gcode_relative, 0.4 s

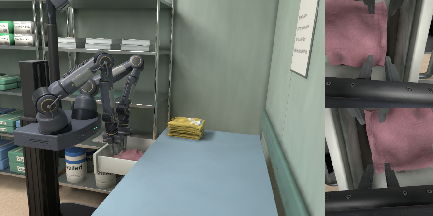R 306 57 777, 5 18 -98, 100 -3 4, 24. L 305 159 777, 4 -17 -98, -100 2 -4, 24. Base. Camera 933 -1294 1409, -25 94 -24, 97 26 3

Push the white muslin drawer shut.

T1 G91 G1 X8.3 Y-6.7 Z48.6 A-0.5 B-3.1 C0.6 S28.1
T2 G91 G1 X9.2 Y2.0 Z47.6 A-0.1 B-3.3 C0.7 S27.3
